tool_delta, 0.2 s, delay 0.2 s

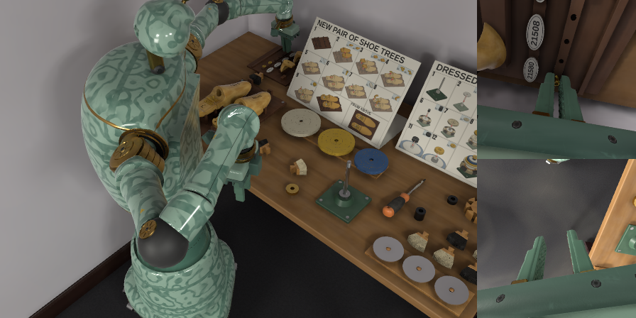R -40 864 759, 0 100 0, 34 0 94, 30. L 136 1100 1734, 9 99 7, -71 1 70, 8. Base. Camera 1982, -4 71 71, 100 6 0

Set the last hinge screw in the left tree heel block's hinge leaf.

R500500500 L498500483500500500492 B500500500
